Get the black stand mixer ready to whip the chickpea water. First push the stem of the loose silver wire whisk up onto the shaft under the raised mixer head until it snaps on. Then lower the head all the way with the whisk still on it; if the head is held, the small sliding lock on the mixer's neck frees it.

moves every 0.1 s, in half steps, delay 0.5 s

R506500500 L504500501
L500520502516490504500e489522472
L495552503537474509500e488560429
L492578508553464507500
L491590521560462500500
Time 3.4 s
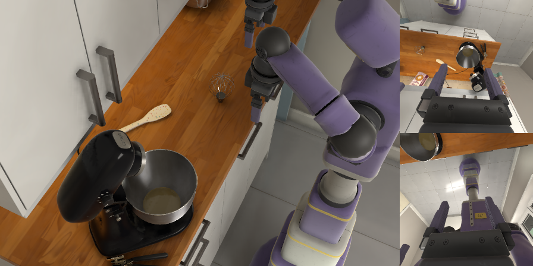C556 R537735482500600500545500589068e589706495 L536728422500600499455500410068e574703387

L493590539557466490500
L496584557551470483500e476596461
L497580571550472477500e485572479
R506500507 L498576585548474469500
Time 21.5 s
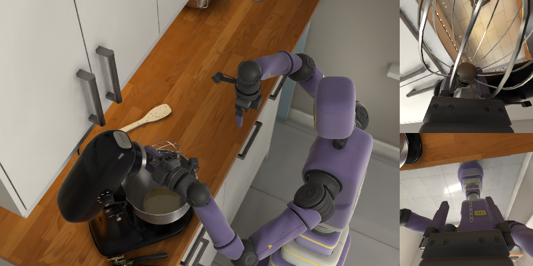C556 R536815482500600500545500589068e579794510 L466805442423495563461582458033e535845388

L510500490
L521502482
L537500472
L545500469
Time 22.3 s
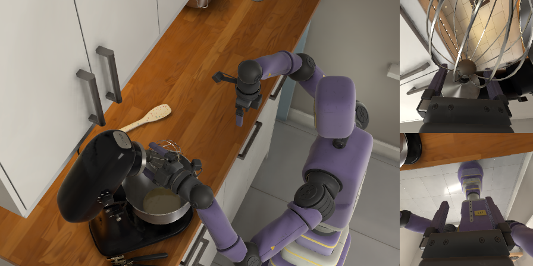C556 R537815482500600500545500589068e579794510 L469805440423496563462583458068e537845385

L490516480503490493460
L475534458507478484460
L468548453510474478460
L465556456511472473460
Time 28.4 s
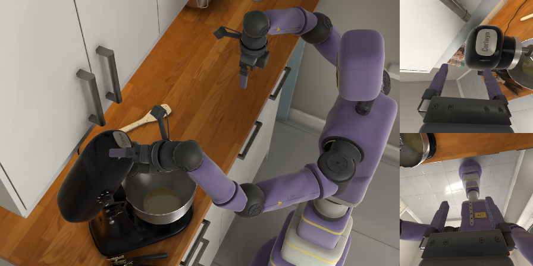C556 R536772482499600500545500589068e581751506 L458764418421550537561571534068e533783397

hold
hold
hold
hold
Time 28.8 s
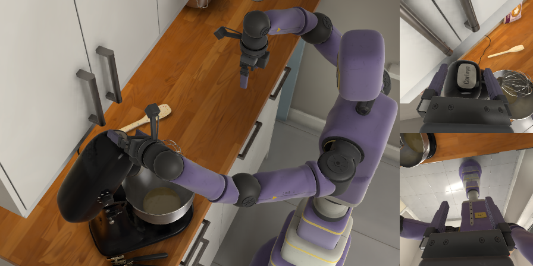C556 R536772482499600500545500589068e582751505 L458766433441537572577553536068e531783403

L507500503
hold
hold
L502512498495498497500
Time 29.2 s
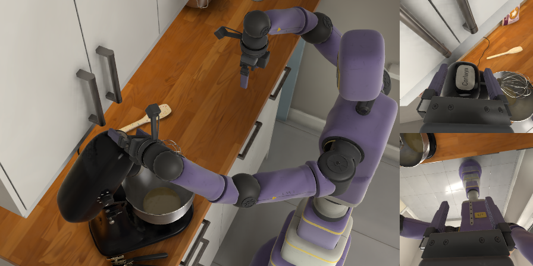C556 R537772482499600500545500589068e582751506 L458766433441536572577553536068e531784403

L494526493493494495500
L495526495
L497518496
L500512498
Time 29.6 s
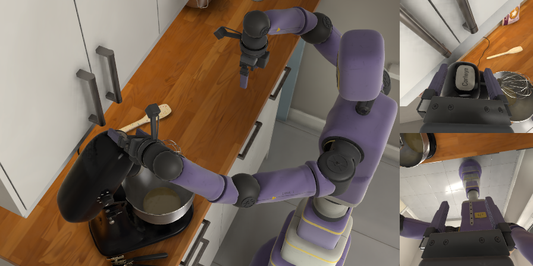C556 R537772482500600500545500589068e582751506 L458766434441536572577553536068e531784403

L504506499498500500500
L511506504496500503500
L520508508495498507500
L527512511495498513500
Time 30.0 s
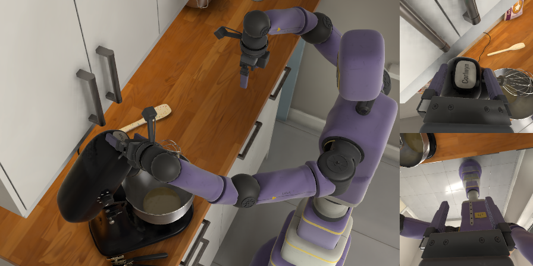C556 R537772482499600500545500589068e582751505 L456771432440540570577552537068e531784403

L533516514491500518500e509560484
L540522516487502527500
L544526518483500536500
L547530519480500543500
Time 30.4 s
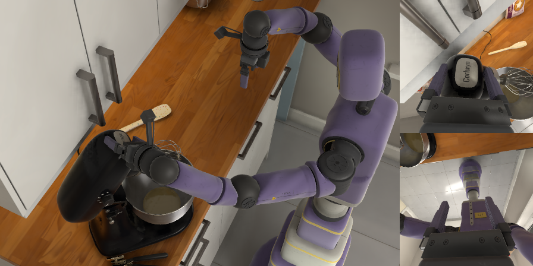C556 R537772482499600500545500589068e582751506 L455772432440540569576554536068e531786403

L547534521479500545500
L549540521479500545500
L549544521478500543500e542558477
R502500500 L547548521481500538500
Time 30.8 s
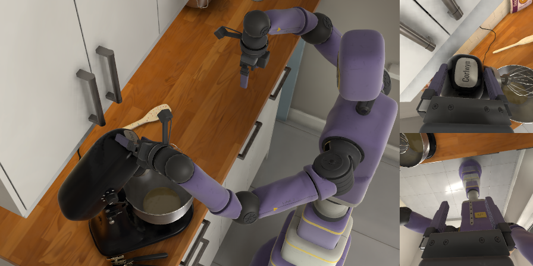C556 R537772482499600500545500589068e581751505 L462776435433534566567567532068e533799397

L542550518485500536500
R504500499500500500500 L538552517486500533500
L535552513486498533500
L531550512486498533500
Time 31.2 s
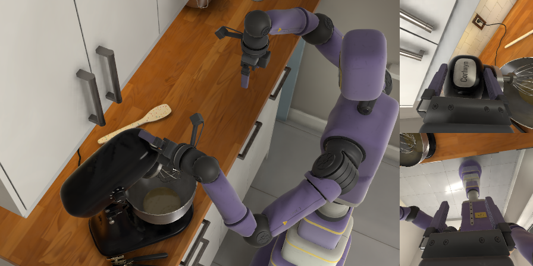C556 R537772482499600500545500589068e581752505 L473783440424521562541589520068e541813388

L526546509486500531500
L520542508489500529500e543536512
L517536505491500526500e538534519
L513528503492500522500e530526516
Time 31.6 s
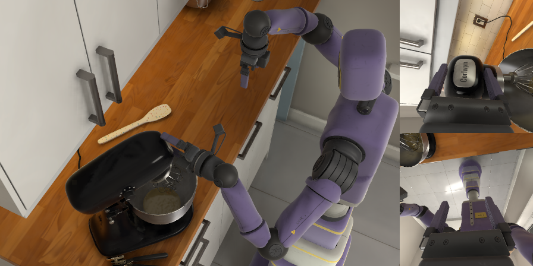C556 R537772483500600500545500589068e581752505 L483795445421510560518598508068e552825385

L509518502493498518500e521516512
R506498499 L508510500495498515500e512510510
L506506501495500515500e508508509
L506506499
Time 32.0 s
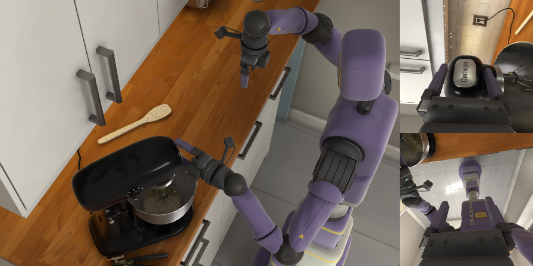C556 R537772482500600500545500589068e581751505 L488808448420499560497600498068e564835387

L504502501
hold
hold
hold
